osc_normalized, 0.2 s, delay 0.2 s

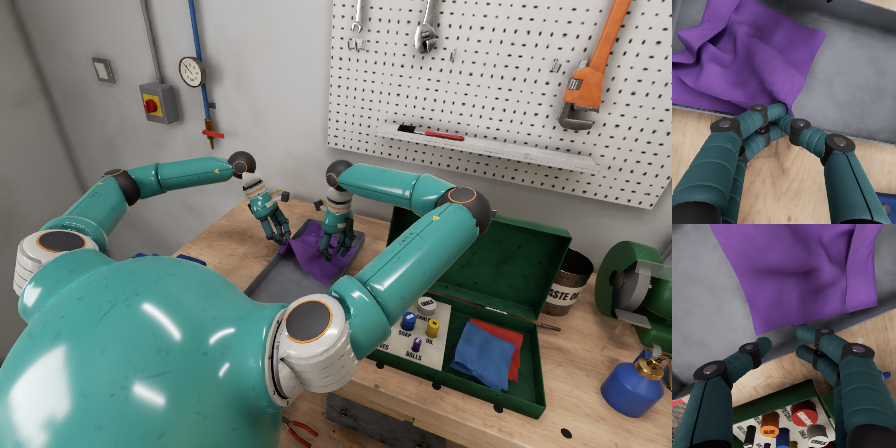R 484 -133 82, 4 3 -100, 90 -44 2, 25, tips 0 -22 146, 12 21 147, -12 20 147. L 499 27 71, -4 -48 -88, -99 -7 8, 0, tips 0 1 142, 12 -6 145, -12 -3 144. Base. Camera -231 -333 665, 80 23 -55, 30 -95 5

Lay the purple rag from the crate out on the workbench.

[-0.042, 0.039, -0.075, -0.026, -0.007, 0.027, 0.60, 0.000, 0.000, 0.000, 0.000, 0.000, 0.000, 0.000, 0.000, 0.000, 0.000, 0.000, 0.000, 0.000, 0.000, 0.000, 1.00, 0.000, 0.000, 0.000, 0.000, 0.000, 0.000, 0.000, 0.000, 0.000, 0.000, 0.000, 0.000]
